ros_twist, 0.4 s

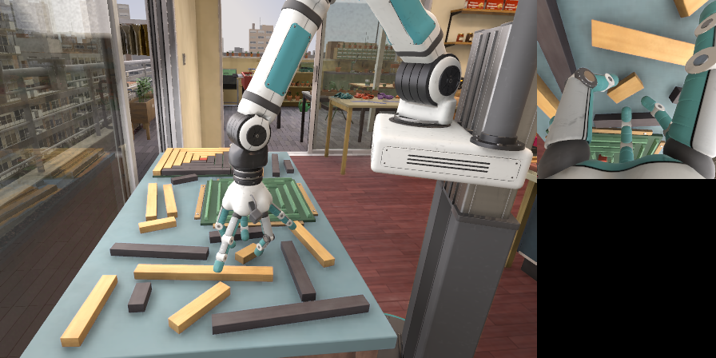R 402 326 34, 1 0 -100, 91 -42 1, 50, tips 0 -33 147, 113 -37 129, 19 27 146, -20 27 146, -113 -37 129. Base. Camera 180 906 424, 27 -89 -36, -95 -30 3

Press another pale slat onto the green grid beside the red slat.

twist: {linear: {x: -0.002, y: 0.000, z: -0.034}, angular: {x: 0.00, y: 0.00, z: -0.02}}
gripper: {position: 0.024}
thumb: {thumb_x: 0.000, thumb_y: 0.025, thumb_z: 0.000}
index: {index_x: 0.000, index_y: 0.000, index_z: 0.000}
middle: {middle_x: -0.014, middle_y: -0.022, middle_z: 0.000}
ring: {ring_x: 0.016, ring_y: -0.020, ring_z: 0.000}
little: {little_x: 0.000, little_y: 0.000, little_z: 0.000}
cmd_vel: {linear: {x: 0.000, y: 0.000}, angular: {z: 0.000}}
